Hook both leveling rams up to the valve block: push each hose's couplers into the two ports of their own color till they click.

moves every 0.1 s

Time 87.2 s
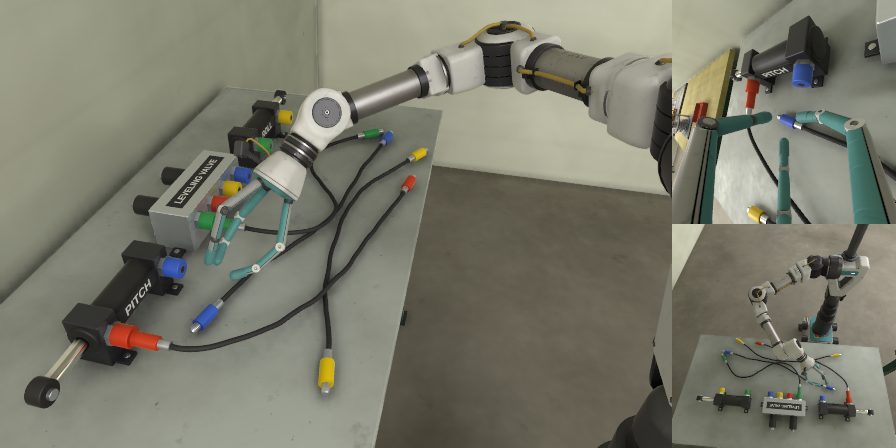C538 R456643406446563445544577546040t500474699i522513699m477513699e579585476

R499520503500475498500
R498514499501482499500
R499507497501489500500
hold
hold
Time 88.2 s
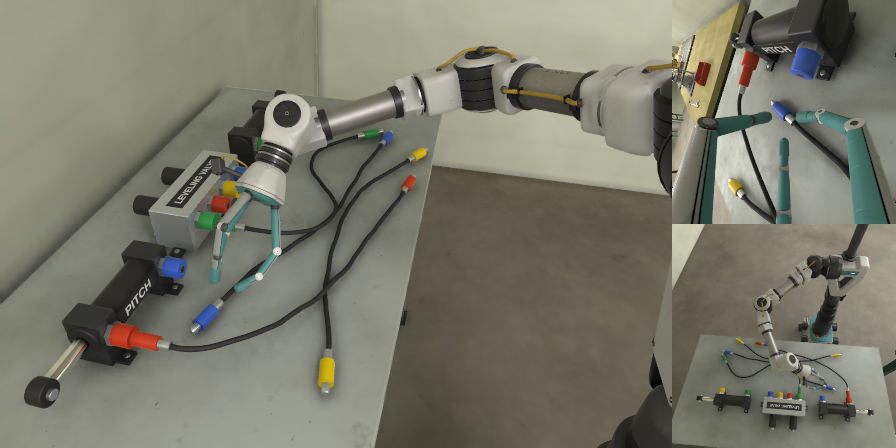C538 R455651404463564433531576556040t500474699i522513699m477513699e569593471

R489515478
R490515479
R492513482
R494511486
R496507490
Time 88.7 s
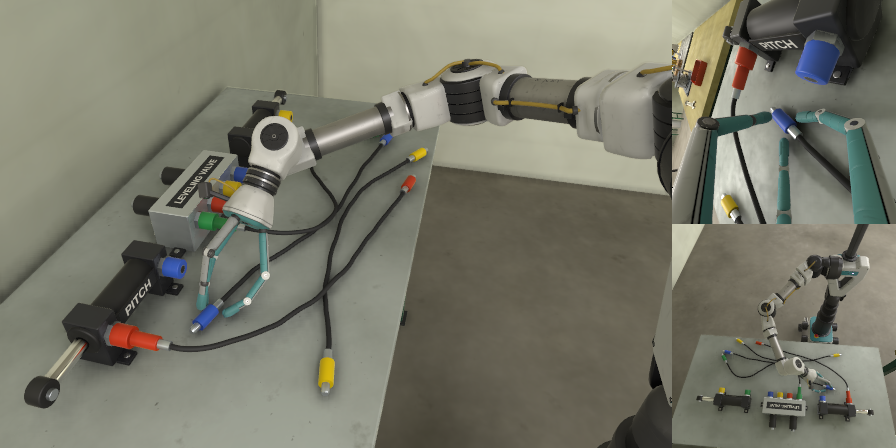C538 R451658396464564433531577556039t500474699i522513699m477513699e563597466

R498505493t500503500i498499500m501499500
R500503496t500505500i497498501m503499501
R500504497i497499501m503499501
Rt500505500i496499501m504500501
Rt500505500i495499500m505500500
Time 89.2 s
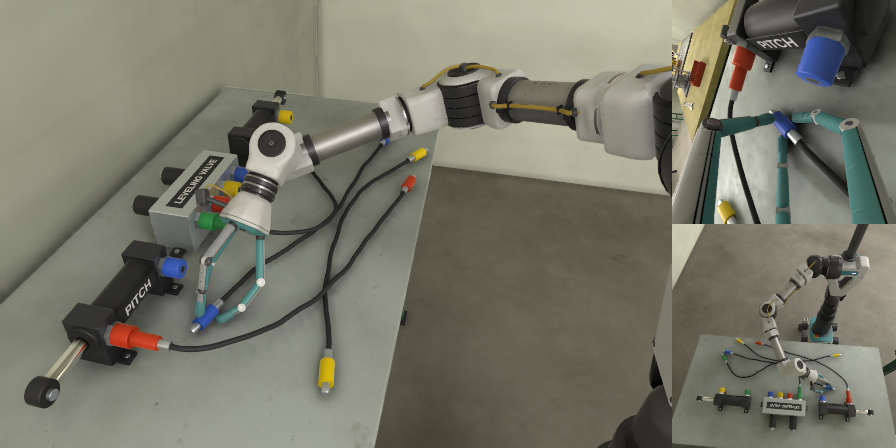C538 R450659395463564433531577556028t500479699i518508699m481508699e562598465

R501502499t500505500i495500500m505500500
Rt500500501i495499500m504500500
Rt500501500i499501500m501502500
Rt500515495i484492494m516493494
Rt500528488i469484484m532484485
R502500499t500536483i458477476m542478477
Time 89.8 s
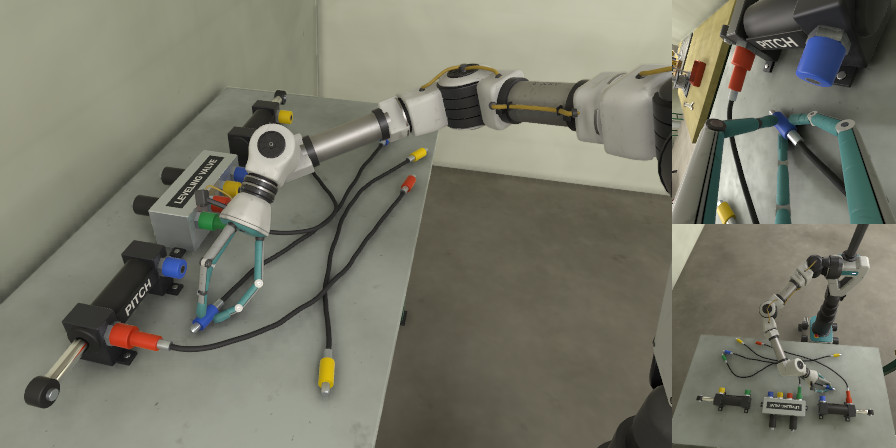C538 R450660394463564432531577556018t500485698i513506698m485507698e562598465

R502498500t500534485
R503496501501501500500t500530488i458478477m542477477
R505491501501505500500t500527489i457478476
R507484502501510500500m542478476
R508477502500518501500
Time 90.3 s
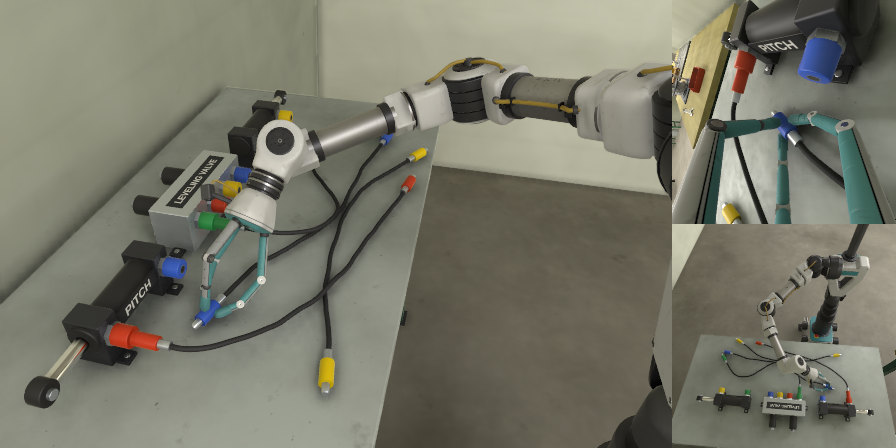C538 R451656395458564436535576554015t500489696i513506698m485506698e565596467

R509473501500523501500e525470521
R510472501500527501500t500526490i457479475m543478476
R511471500500527501500
R511473500499526501500
R510476500499524501500
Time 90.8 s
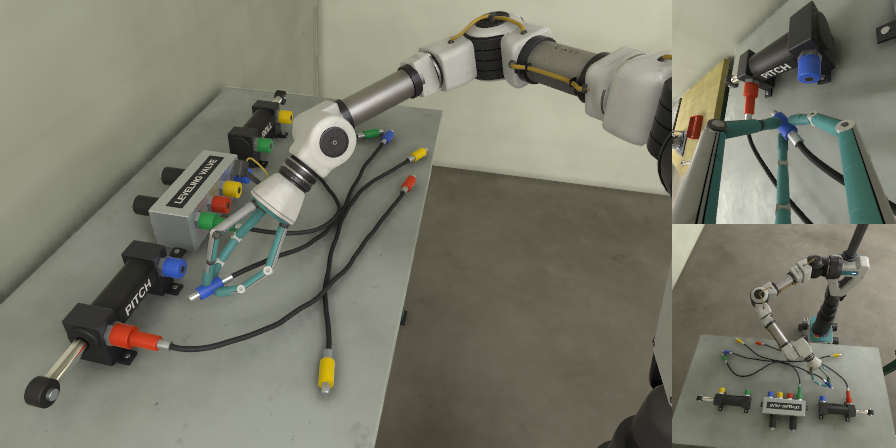C538 R453645398436563456551578537015t500489696i513506698m485506698e573579475

R510478501499523501500t500525490i456479475m544479475e504469503
R511479503500524500500e506486503
R512485507500526500500e505501502
R509496510500529501500e498509499
R505508509500529502500i455480474m545479475
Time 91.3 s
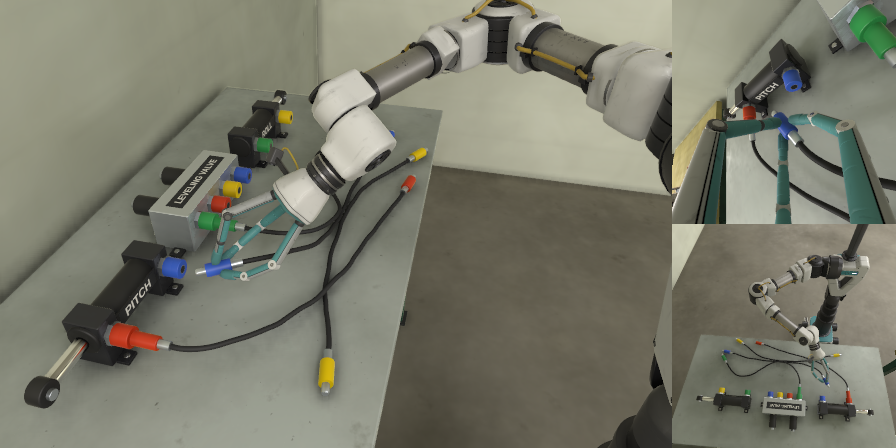C538 R457639401424562479559578518015t500489696i513506698m486507698e574572476

R500516505499530502500
R497518501499529502500t500524491m545480475
R497516498499528502500e462518476
R497513496500525502500e462511476
R498508496500520501500t500523491i454481474
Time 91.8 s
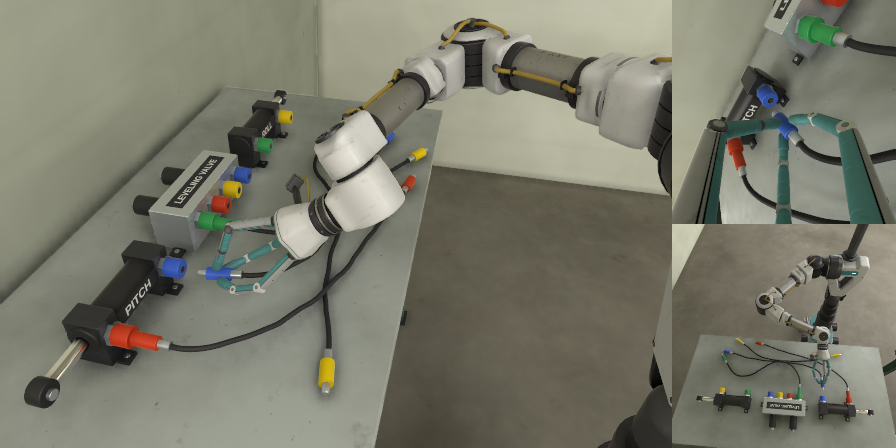C538 R456647405421559514559580490015t500490696i513506698m486507698e561580468

R499505497500513500500
R500502499500507500500
R501500499501503500500
Ri453482473m546480474
hold
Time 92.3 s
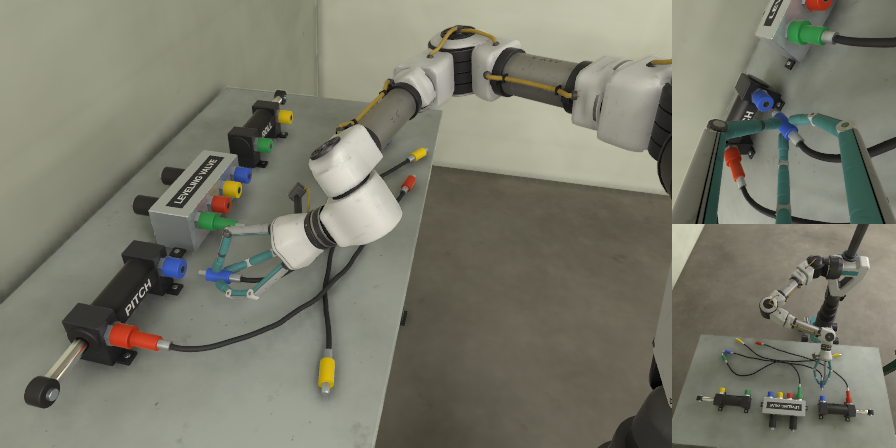C538 R455648405422559521558580485015t500490696i513507698m486508698e556582464

hold
R497499500500500501500t500522492i454482475
R493499501500500502500
R491499501500500503500
R490499501500501503500t500521492i453482474
R490499501
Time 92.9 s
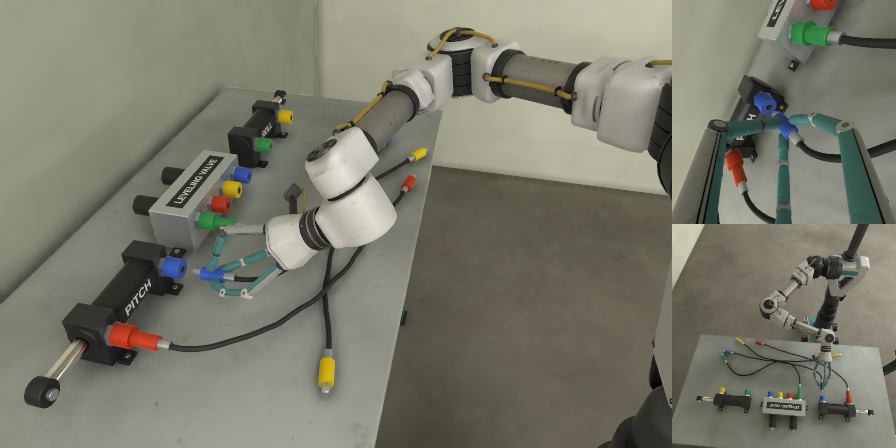C538 R452648406421557521555582485015t500490697i513507699m486508698e555583464

R490499501501501502500
R491499501
R492499500
R493498500t500520493i453483474m546481474
R493498500
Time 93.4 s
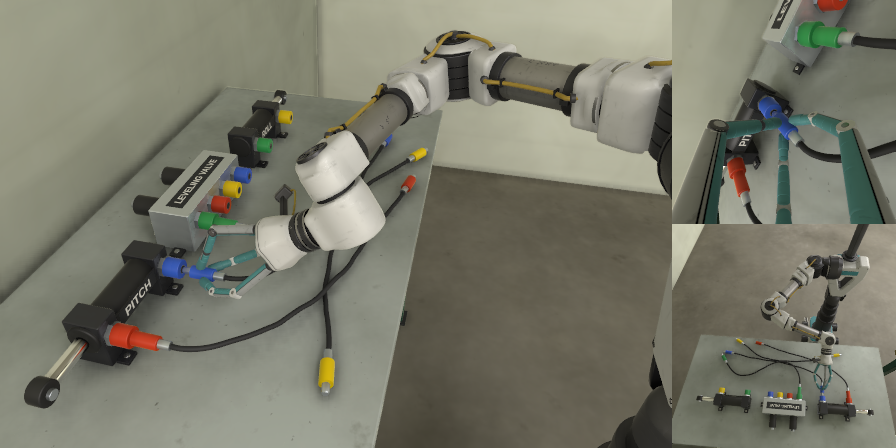C538 R448648407420556522554583485015t500490697i513507698m486508698e554584463

R492498501
R491498502
R489498502
R488499502
R487498502t500518494i453483474e498497499
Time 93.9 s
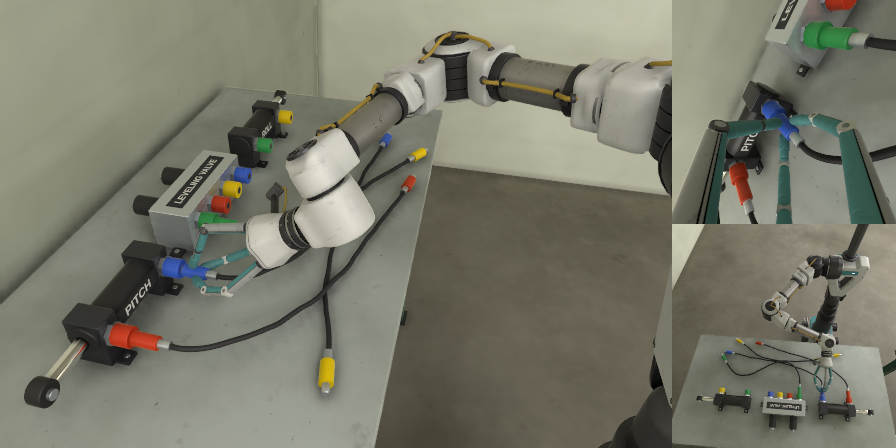C538 R445648408420556522554583485015t500491697i513508698m486509698e553584462

R486498503e498496499
R487498503
R486499503500500501500t500525488i459474477m540475478
R486500503
R488500503
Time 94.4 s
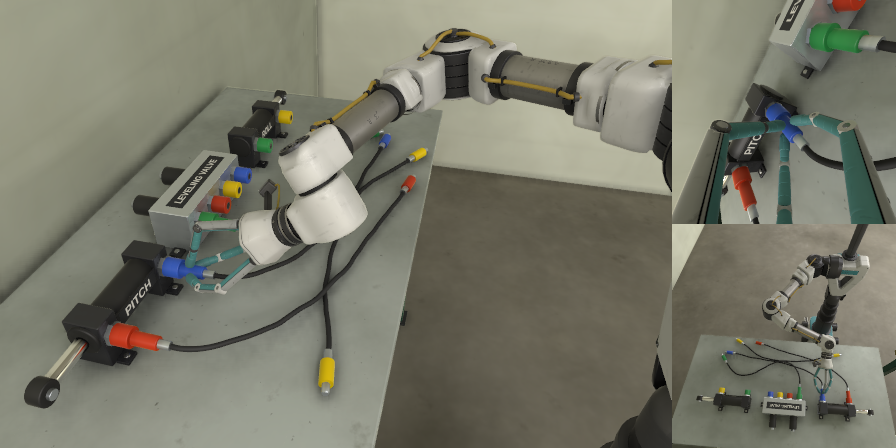C538 R442646409420556522554583485003t500501692i510499696m488502697e552582461

R499504500t500516493i461484480m540482479
R511508497t500504501i476496490m525493489
R516509495t500499504i490506499m517496493
R514509496t500477512i513520511m493510506
Ri507517510m499508505
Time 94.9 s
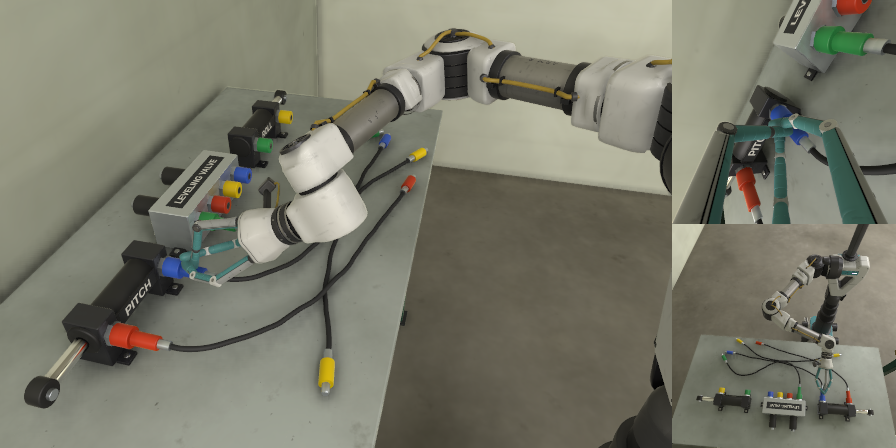C538 R442646408419555522553584485006t500506691i498485692m495495696e552583462

Rm501507504
Rm507504501
Rt500496503i492512501m512501496
R500499499500500500500t500496502i492512500
hold
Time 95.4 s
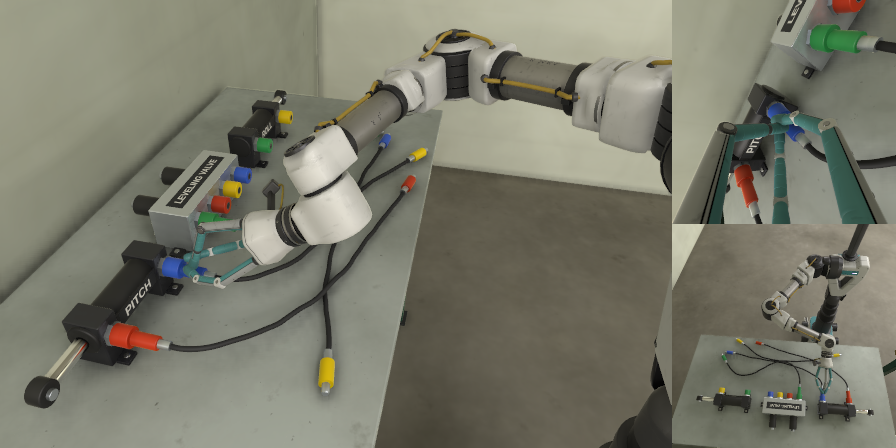C538 R443646408419555522553584485004t500502695i502485695m492498700e553583462

hold
hold
hold
R505496498t500494503i495508501
R511491498t500487504i503512503m504504498
R523482503500501500500t500477505i515519504m492511500
